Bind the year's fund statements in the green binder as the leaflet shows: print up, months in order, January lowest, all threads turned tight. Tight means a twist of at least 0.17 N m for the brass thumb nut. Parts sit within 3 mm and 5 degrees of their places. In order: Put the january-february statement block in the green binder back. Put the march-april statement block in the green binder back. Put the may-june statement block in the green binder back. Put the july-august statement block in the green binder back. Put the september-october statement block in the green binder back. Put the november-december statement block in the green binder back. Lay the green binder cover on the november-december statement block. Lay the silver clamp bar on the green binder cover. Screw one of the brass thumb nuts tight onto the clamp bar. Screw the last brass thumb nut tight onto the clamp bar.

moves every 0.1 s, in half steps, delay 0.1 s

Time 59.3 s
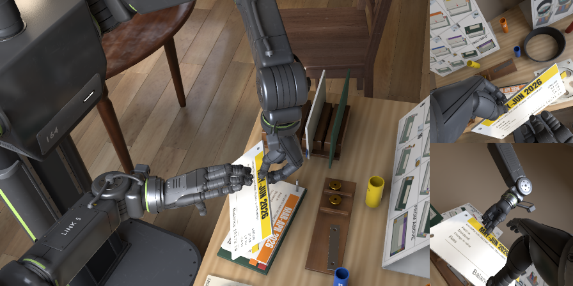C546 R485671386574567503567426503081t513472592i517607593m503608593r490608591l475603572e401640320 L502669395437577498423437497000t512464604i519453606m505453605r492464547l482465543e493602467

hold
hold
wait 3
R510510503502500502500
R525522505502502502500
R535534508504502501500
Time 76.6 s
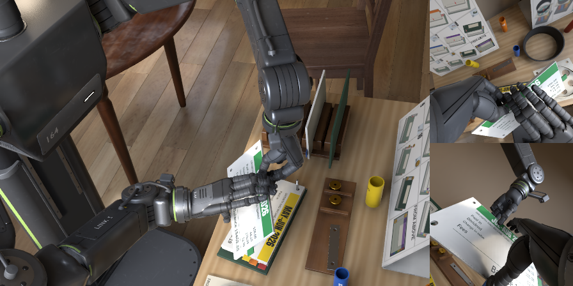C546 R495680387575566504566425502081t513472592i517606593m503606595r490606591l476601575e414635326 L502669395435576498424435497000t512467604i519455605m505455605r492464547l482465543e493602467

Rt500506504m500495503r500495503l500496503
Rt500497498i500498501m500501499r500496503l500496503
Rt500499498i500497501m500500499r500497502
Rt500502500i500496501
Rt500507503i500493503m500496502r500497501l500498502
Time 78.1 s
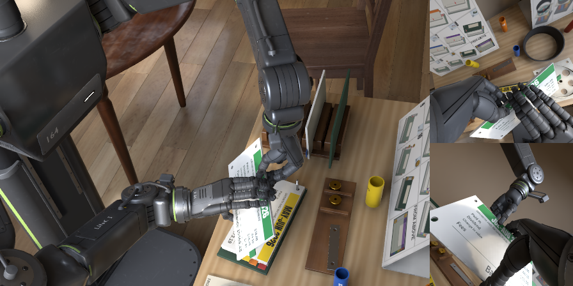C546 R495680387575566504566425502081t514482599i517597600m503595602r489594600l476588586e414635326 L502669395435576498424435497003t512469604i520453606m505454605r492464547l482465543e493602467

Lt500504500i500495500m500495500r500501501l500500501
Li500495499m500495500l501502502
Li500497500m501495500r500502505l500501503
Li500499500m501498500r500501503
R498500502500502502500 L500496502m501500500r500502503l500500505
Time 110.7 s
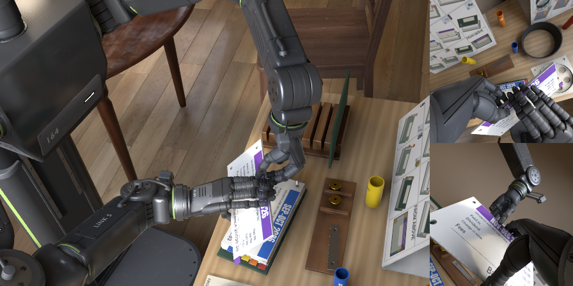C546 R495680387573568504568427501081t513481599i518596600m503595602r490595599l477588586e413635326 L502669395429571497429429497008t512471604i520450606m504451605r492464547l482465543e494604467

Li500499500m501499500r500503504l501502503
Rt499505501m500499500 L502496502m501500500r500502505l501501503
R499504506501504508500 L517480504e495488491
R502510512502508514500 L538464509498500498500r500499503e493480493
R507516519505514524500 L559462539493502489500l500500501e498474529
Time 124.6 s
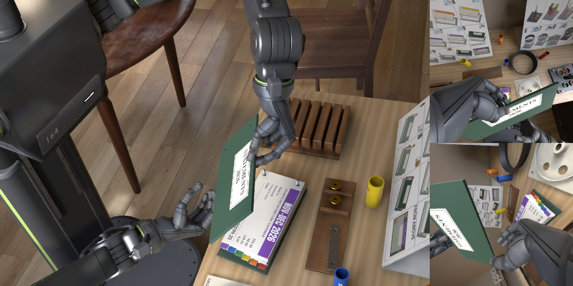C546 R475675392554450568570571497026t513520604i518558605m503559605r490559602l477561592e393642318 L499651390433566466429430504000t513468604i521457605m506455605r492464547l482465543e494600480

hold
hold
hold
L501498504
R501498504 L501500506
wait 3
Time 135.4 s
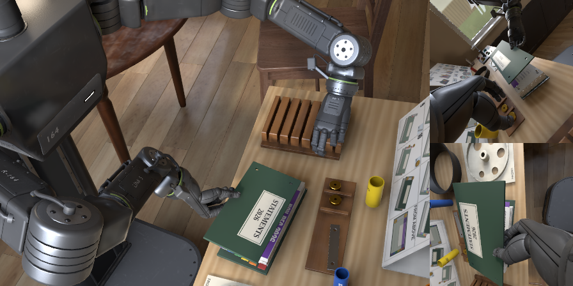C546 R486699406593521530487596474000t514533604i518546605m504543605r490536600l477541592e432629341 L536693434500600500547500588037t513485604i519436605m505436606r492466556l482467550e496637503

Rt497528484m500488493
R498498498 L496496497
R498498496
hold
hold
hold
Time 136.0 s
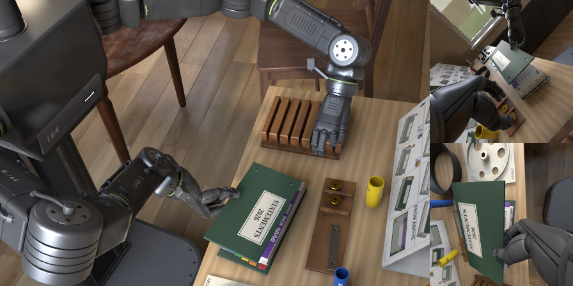C546 R487699406593521530487596474000t514533604i518546605m505543605r490536600l477541592e432629341 L536693433500600500547500588037t513485604i519436605m505436606r492466556l482467550e496637503

hold
hold
Rr501499500
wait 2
R501502508496498497500
R506506517493498493500
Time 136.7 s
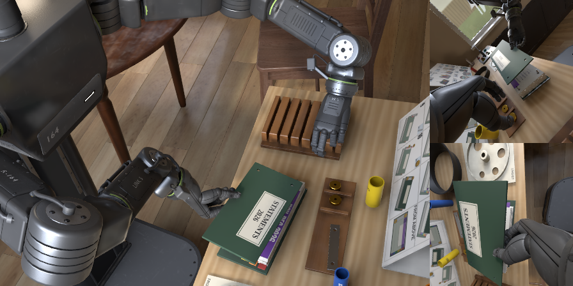C546 R487699406593521530487596474000t514533604i518546605m505543605r491535600l477541592e432629341 L536693433500600500547500588037t513485604i519436605m505436606r492466556l482467550e496637503

R512510529488498487500
R515514534486498486500e525540537
R512518531486498486500e519550534
R509518523489498489500e509550523
R504514514493500493500
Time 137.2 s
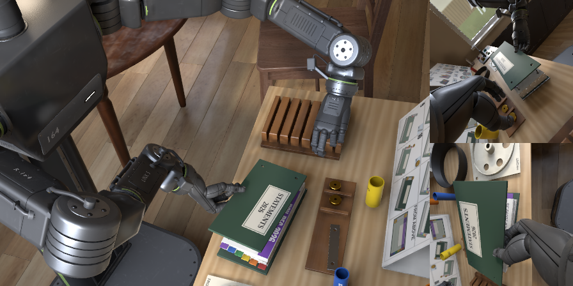C546 R489702411594516530495594466000t514533604i518546605m505543605r491535600l477541592e436634347 L536693433500600500547500588037t513485604i519436605m505436606r492466556l482467550e496638503

hold
hold
hold
Rt496528485m499488493r500499499
hold
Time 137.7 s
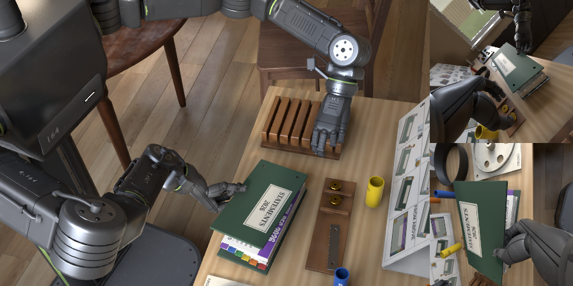C546 R490703413594515530497593464000t514533604i518546605m505543605r491535600l477541592e437639349 L536693433500600500547500588037t513485604i519436605m505436606r492466556l482467550e496637503

hold
hold
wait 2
R498502498498498500500e496508497
R500506498e491518493
R500512498500498498500i498480490m501489494r500501501e489524491
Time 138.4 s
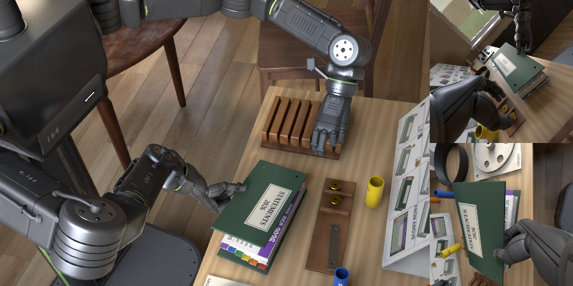C546 R490703413594515530497593464000t513533604i518546605m503543605r491534599l477541592e436639349 L536693433500600500547500588037t513485604i519436605m505436606r492466556l482467550e496637503

R498514498500498498500e489528493
R498516498e491524495
R496516499i498482490m501488493e494520499
R496518501e494520499
R498516500e492524499
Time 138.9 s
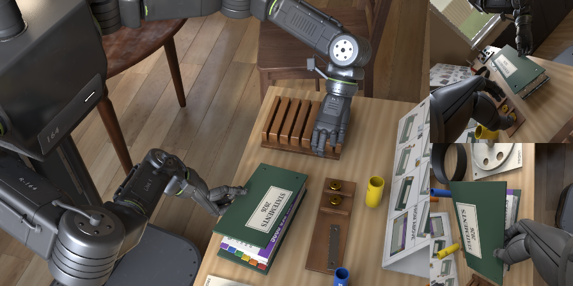C546 R490706412594515531497593463000t513533604i518545605m503543605r491535600l477541592e435644347 L536693433500600500547500588037t513485604i519436605m505436606r492466556l482467550e496637503

R498512500i499480489m503490494e492520497
hold
hold
hold
hold
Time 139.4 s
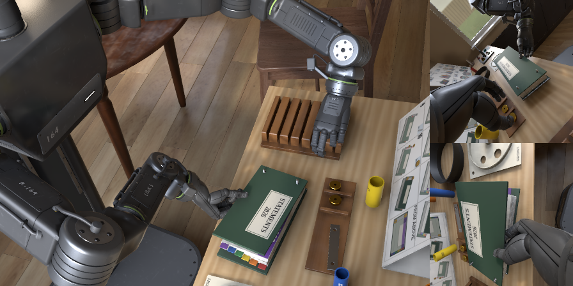C546 R490709412594515531497593463000t513533604i517546605m501542605r491534599l477541592e433647347 L536693433500600500547500588037t513485604i519436605m505436606r492466556l482467550e496637503

hold
Rm503489494r499503501
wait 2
R498498498
L486502500
L464508499
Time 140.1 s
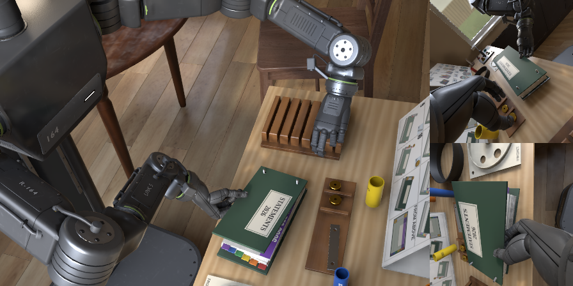C546 R490709413594515531497593463000t513533604i517546605m503543605r490535600l477541592e433647347 L536693433500600500547500588037t513485604i519436605m505436606r492466556l482467550e496637503

L435518496e490500536
Rm501488492 L409528496e484502548
L399538495e484506546
L403550496e485516536
L425558498e489520522
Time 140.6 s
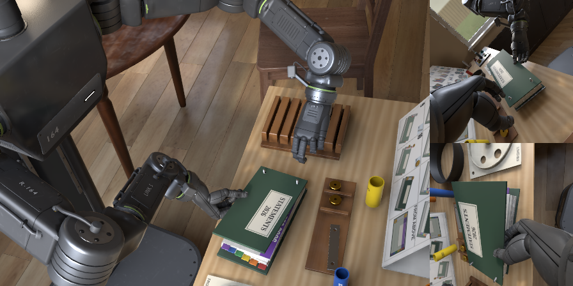C546 R490709412594515531497593463000t513533604i517545605m503543605r490535600l477541592e433647347 L524697433500600500547499588037t513485604i519436605m505436606r492466556l482467550e494638510

L453562498
L478550499
L492532499
hold
hold
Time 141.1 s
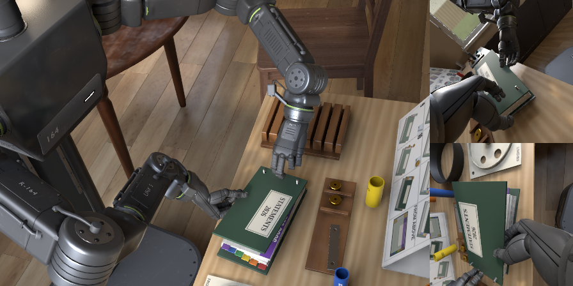C546 R490709412594515531497593463000t513533604i517545605m503543605r490535600l477541592e433647347 L514708432500600500547500588037t513485604i519436605m505436606r492466556l482467550e492641512

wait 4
L498500498
L496502499
L496504499
L498504500
L498504500
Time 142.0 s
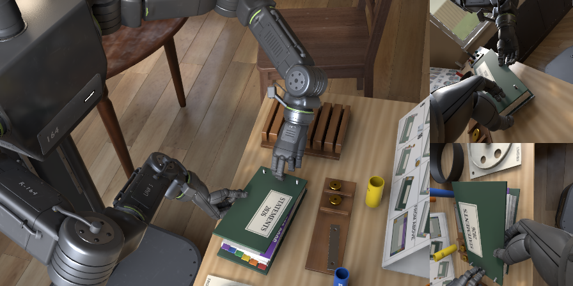C546 R490709412594515531497593463000t513533604i517545605m503543605r490535600l477541592e433647347 L514709432500600500547500588037t513485604i519436605m505436606r492466556l482467550e492642512

L498504500
Rt496528485r499502502 Li501500500
hold
L498504500
Rr499504502
Li500500501
hold
Rt497515494i500489496m501493497r500502501
Rt500499500i500499500m500499500r500499500
R496496499i500501500m500501500r500501500l500501500 Li500499500
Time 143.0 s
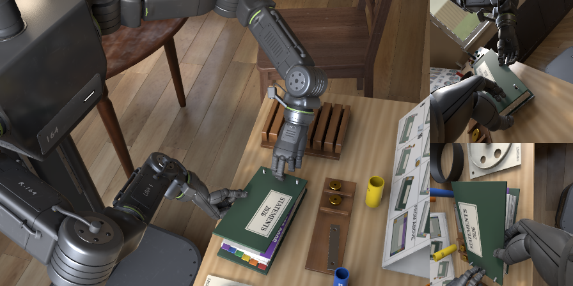C546 R490709413594515531498593463000t513532604i518546605m503543605r490536600l477541592e433647347 L514709432499600499547501588037t513485604i520436606m505436605r492466556l482467550e492642512

R494496497t499499499i499501499m500502499r500502500l500502500
R487498494t499499499i500502499m500502499r500503500l500503500
R476502489t500498500i500502500m500502500r500503500l500504500
R466504486t500493501i500507500m500509500r499513501l500511500 L496502501
R456504486i500507500m500510500r499517502l500511500
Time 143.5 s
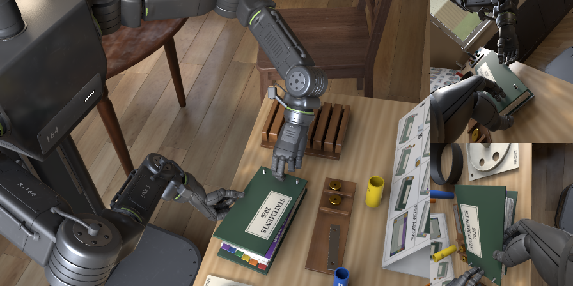C546 R488709411594515531498593463008t512529604i517551606m503548606r490539600l477545592e433647346 L514710432499600500547501588037t513485604i520436605m505436605r492466556l482467550e492642512

R448504489i500506499m500508499r499513501l500509500 L498502500
R442502491i500503499m500502500l500505500
R451500492m500499500r500502500 L498502498
R467498496i500499500m500498500
Ri500496501
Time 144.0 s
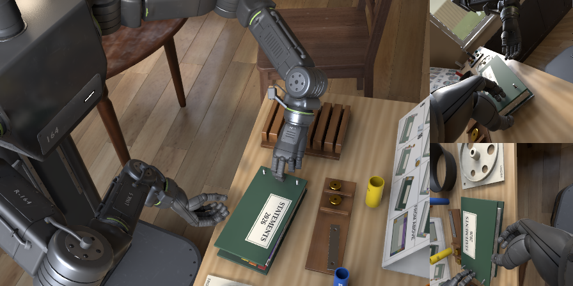C546 R478710409594515531498593463021t512524605i517559605m503556605r489554602l477557592e429649343 L514710432500600500547500588037t513485604i520436606m505436605r492466556l482467550e492643512

L498502500
hold
L498504500
hold
L498502500
Li500501500
R500502500 Lm500499500
L498504500
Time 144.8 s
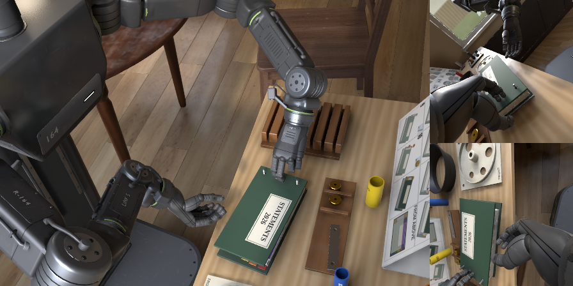C546 R477709409594515531498593463019t512524605i517555606m503555605r489555602l477557592e428649342 L514710432500600500547500588037t513485604i520436605m505436605r492466556l482467550e492643512

hold
L498502500
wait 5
L498482500
L498464500
L498448500
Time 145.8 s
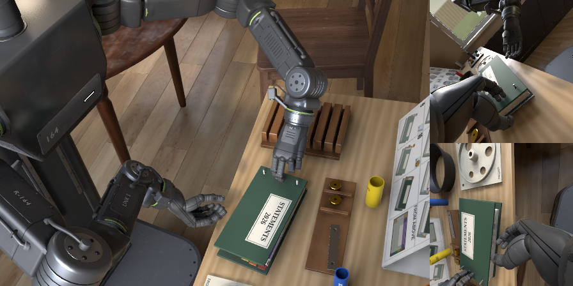C546 R477710409594515531498593463019t512524605i517555606m503555605r489555602l477557592e428649342 L514710432499600500547500588037t513485604i520436605m505436605r492466556l482467550e492643512

R496498499 L496446501i500499500
L496460499
hold
hold
hold
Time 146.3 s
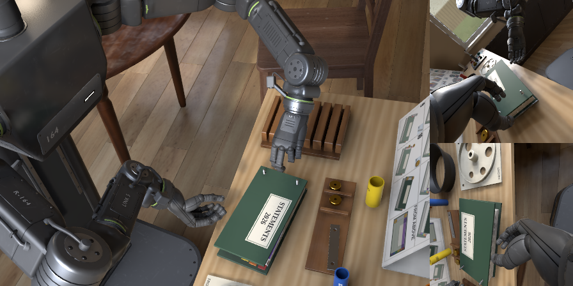C546 R477710409594515531498593463019t512524605i517555606m503555605r489555602l477557592e428649342 L514701432500600500547500588037t513485604i520436605m505435605r492466556l482467550e492639514

hold
Li500499500m500501500
Lt500506501i499493501m499508497
Lt500515501i496484501m499521483
Lt500521500i495480499m500526466
Lt500519498i495484497m500516468
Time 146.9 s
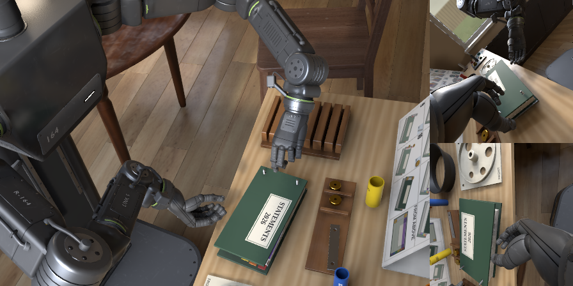C546 R477710409594515531498593463019t512524605i517555606m503555605r489555602l477557592e428649342 L514701432500600500547500588045t513496605i518423607m504452593r492466556l482467550e492639514

Li496491498m501505478
hold
Lm500501495
hold
R499496496506506501500t500495500i500505500m500505500r500506501l500505500 L499498496500496498500t500495501i500505501
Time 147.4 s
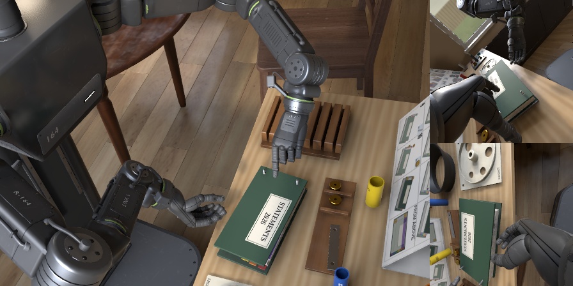C546 R477710409594515531498593463019t512524605i517555606m503555605r489555602l477557592e428649342 L514701432500600500547500588060t512511603i513412604m505463563r492466556l482467550e492639514

R501488492514516502500t500489500i500511500m500511500r500510501l500511500 L501498492500490498500t500491500i500510497
R502478484527528505500t500485500i500515500m500514501r500514500l500515500 L504496483500480500500t500488495i500512491
R505470477537540507500t500483500i500517500m500516501r500517500l500516499 L507496475500472500500t500487489i500509488
R506464471548550510500t500487500i500512500m500513500r500513500l500511498 L510496468500464500500t500489488i500509489
R508462469552556511500r500508500 L513496464500460500500t501489491i501510494e508488485
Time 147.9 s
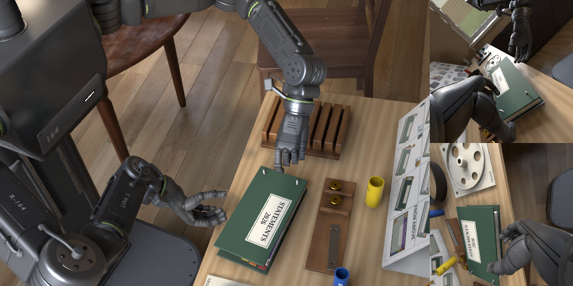C546 R478706406597514517490597479055t512506605i517574606m503573606r489573603l477576591e426650340 L515701430500600500536500593036t513494597i513428595m505464563r492466556l482467550e492639513

R508462469554558509500l500502499 L513496462500458498500t501489496i501510498
R508462471554558509500 L513496462500456498500t500495499i501504498m500500499r500500499
R507464473553558507500 L513496462498456498500t500499500i500501500m501500500r499500500
R505466473552558509500e486498488 L513496462498456498500t500499500i500501501
R505470475551560507500e500474488 L513496462498458500500i500501501
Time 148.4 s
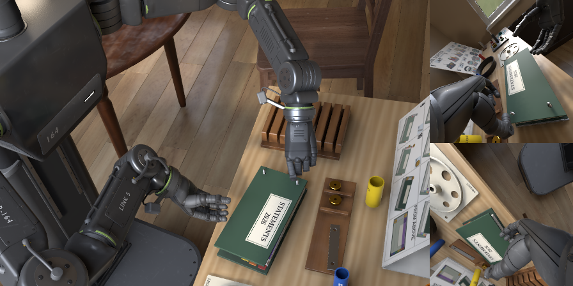C546 R480699399596522484482596523064t512501605i517577606m503578605r489578602l477579590e421652336 L519701422500600500507500600021t513484591i514438591m505464562r491466555l482467550e494637511

R505472475551560507500e511450489 L513496462500458500500t500499499i500503499
R505474477551560507500e515436490 L513496464500456500500t501491497i502510496m500500498r501500498l501500498
R503476479551560507500e509446491 L513496462500456498500t500499500i500499500m499500500r501500500l501500500
R504480481551560507500e499472492 L511496462500456498500i499497502
R504482483551560507500e493482489 L511496462500456498500i499495502m500500501r500500501
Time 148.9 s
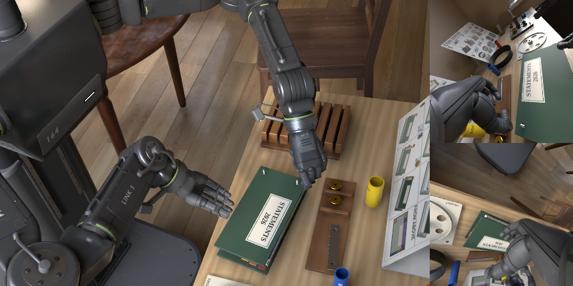C546 R481694393581538456495580560064t512501605i517577606m503578605r489578602l477579590e422644334 L522701415500600501476499597014t514479590i514442591m505464562r492466555l482467549e496634505

R504486483549560508500e491490489 L513498462500456498500
R504486485549560508500e489496489 L513500462500456498500
R502490486549560508500 L513502462498456498500
R502492488551560507500 L513506462498456498500
R505496489551560507500 L513508462500456500500
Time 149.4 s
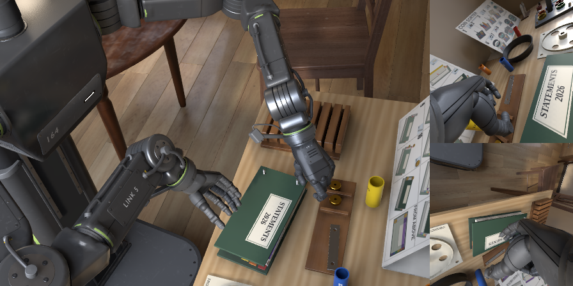C546 R481693390556561444523554581064t512501605i517577606m503578605r489578602l477579590e420642332 L525701407500600500448500585018t514482591i514439592m505464562r492466555l482467550e498635498

R505498489551562507500 L513512462500456500500
R505500491549560508500 L513514462500456500500
R507500493549560506500 L513518462500456498500
R507502493549560508500 L513520462500456498500
R507504495549560508500 L513520462500456498500e495520434
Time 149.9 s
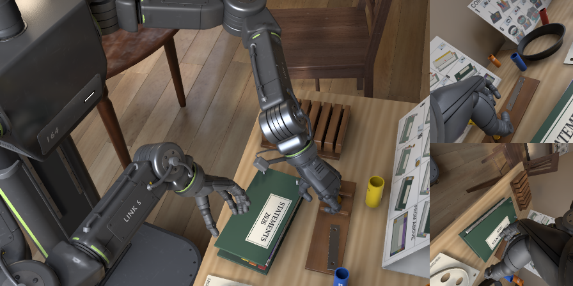C546 R482693388528583452556527579064t512501605i517577606m503578605r489578602l477579590e415648330 L529704399499600500424499565018t514482591i514439592m505464562r492466555l482467550e498639488

R507504495551560507500 L513522464500456498500e493518430
R509504495551560507500 L513522464500456498500
R509504495551560507500 L513522464500458498500
R509506495551560507500 L511522464500458498500
R508506497547554508500 L510520468500464500500
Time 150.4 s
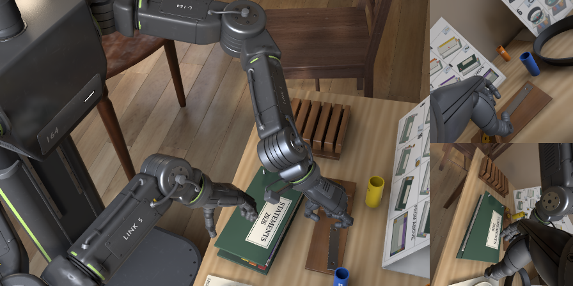C546 R483695388507597478584506554064t512501605i517577606m503578605r489578602l477579590e411655330 L532709391500600500408500539018t514482591i514439592m505464562r492466555l482467550e497643474

R508506497539546507500 L507514475500470500500
R504504499529534504500 L506510483500478498500
Re494506499
hold
hold
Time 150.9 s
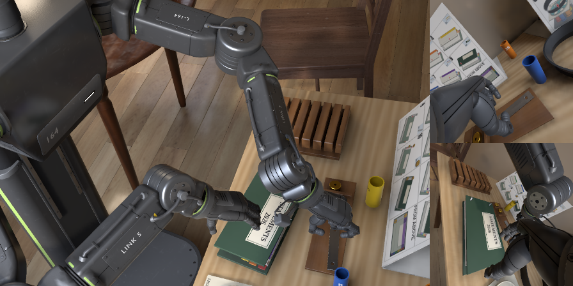C546 R485696388500600500595500530064t512501605i517577606m503578605r489578602l477579590e407660330 L534711387500600500402500522018t514482591i514439592m505464562r492466555l482467550e494646464

L498498502500500500500
R498498500500500500500
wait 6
L500500502
L501500504
hold
hold
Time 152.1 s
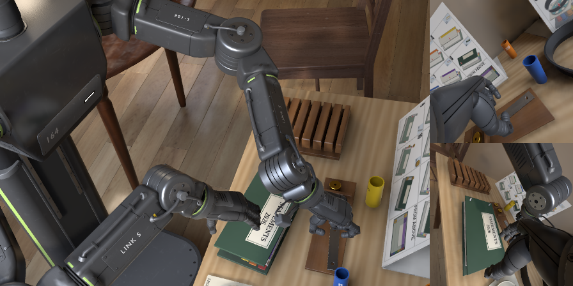C546 R485696388500600500595500530064t512501605i517577606m503578605r489578602l477579590e407659330 L534712387500600500402500522018t514482591i514439592m505464562r492466555l482467550e494647464

hold
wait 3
L500512500
L502526498
L504540498
L502544498498502500500
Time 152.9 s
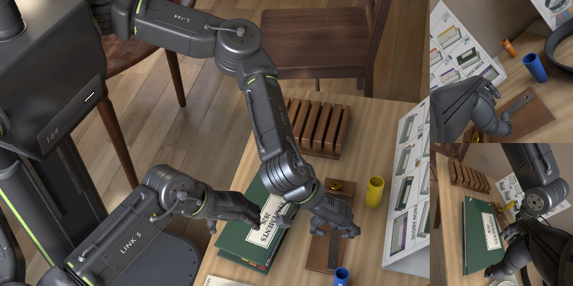C546 R485696388500600500595500530064t512501605i517577606m503578605r489578602l477579590e407659330 L534713387500600500402500522018t514482591i514439592m505464562r492466555l482467550e493648463

L500542500
L500534500e490514487
L498522502
hold
L498502502
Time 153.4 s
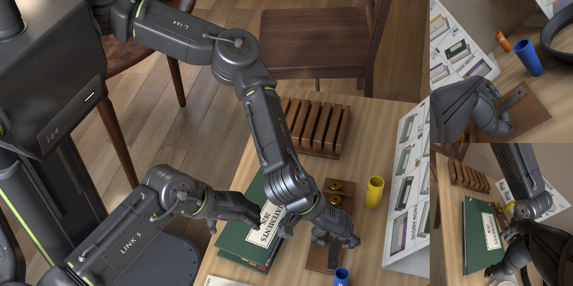C546 R485696388500600500595500530064t512501605i517577606m503578605r489578602l477579590e407659330 L535721386500600500403500523018t514482591i514439592m505464562r492466555l482467550e491651461

hold
hold
L498500502
L498504502
L498508502500498500500
L498508500
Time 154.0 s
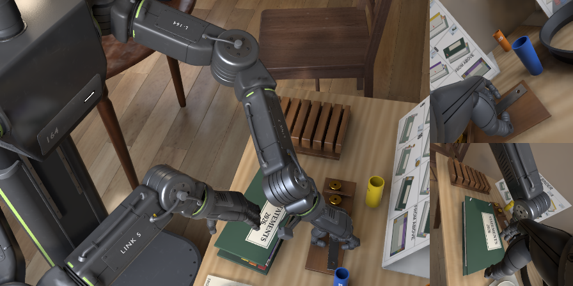C546 R485696388500600500595500530064t512501605i517577606m503578605r489578602l477579590e407659330 L535722387500600500403500522018t514482591i514439592m505464562r492466555l482467550e491652461

L498508500
L498498502500500500500
hold
hold
hold
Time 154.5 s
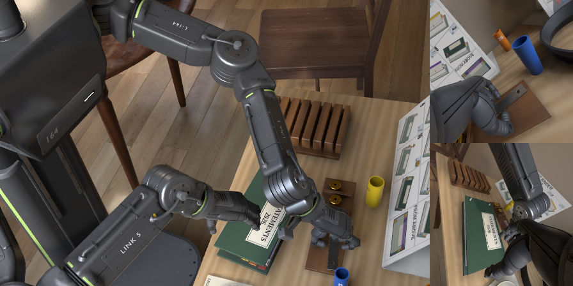C546 R485696388500600500595500530064t512501605i517577606m503578605r489578602l477579590e407659330 L535723387500600500402500522018t513482590i514440591m505464562r492466555l482467550e491652461

Li500499501
hold
Lt501495500i500504501
Li500505500
L498500500i501505500
Li501505500
Lt500499500i500505500
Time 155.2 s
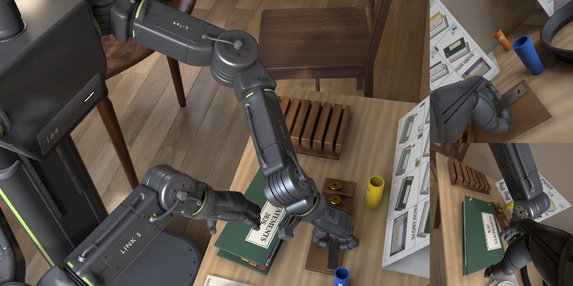C546 R485696388500600500595500530064t512501605i517577606m503578605r489578602l477579590e407659330 L535722387500600500402500522011t514478591i514444592m505464562r492466555l482467550e491652461

Lt500498500i500505500
Lt500497500i500505500
Lt500500499i500501499
Lt501497498i501504498m500500498r500500498l500500499
Lm500500497l500500498
Lt501496499r500500497
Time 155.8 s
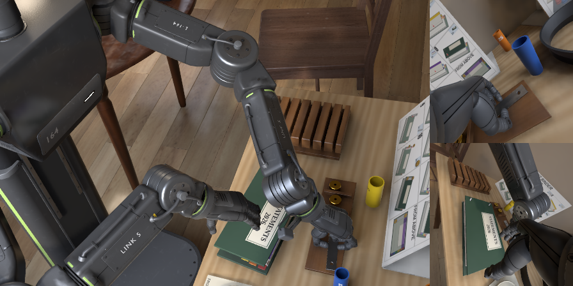C546 R485696388500600500595500530064t512501605i517577606m503578605r489578602l477579590e407659330 L535722386500600500402500522008t514476590i515448591m505464561r492466554l482467549e491652461

Lt500495498i501505498m500500497l500500498
Li501506498r500500498l500500498
Lm500500497r500500498
Lr500500498l501499498
hold
Lm500500498r500500498l500500498
L498494502
L498482502
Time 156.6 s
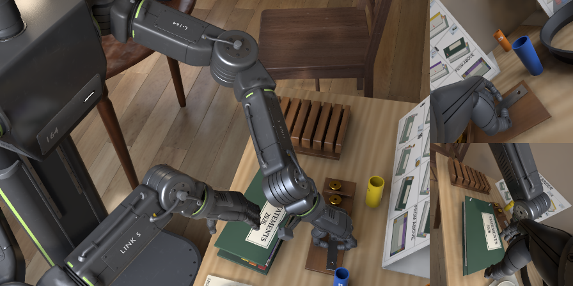C546 R485696388500600500595500530064t512501605i517577606m503578605r489578602l477579590e407659330 L535722387500600500402500522008t515476591i515448592m505463555r492466549l482466545e491652461

L498456502m500499498r500499499l500499499
L498426502
L493404509500510500500
L488396520500522500500r499499499l500499499e529444553
L480418535500538500500e528450575
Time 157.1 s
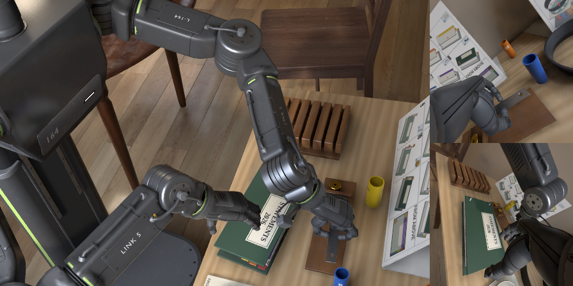C546 R485696388500600500595500530064t512501605i517577606m503578605r489578602l477579590e407659330 L534711387500600500403500524008t514476591i515448592m505462553r492466548l482465543e494647464

L476448546500552500500
R510504513 L470476552500560502500
R524510529 L470490552500566502500
R545518549 L470496552500566502500
R561524567 L470498552500566500500
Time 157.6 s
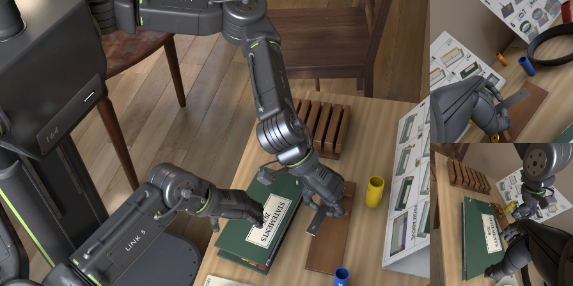C546 R487697390500600500595500530064t512501605i517577606m503578605r489578602l477579590e409660331 L529702396500600500419500558008t514476591i515448592m505462553r491465547l482465543e498640481

R563524568 L470498550500566500500e499480571
R556522561 L470496550500566500500e498474563
R538514541 L472496548500566500500e497478553
L472496548500566500500e494484549
L472496546500566500500e494488543
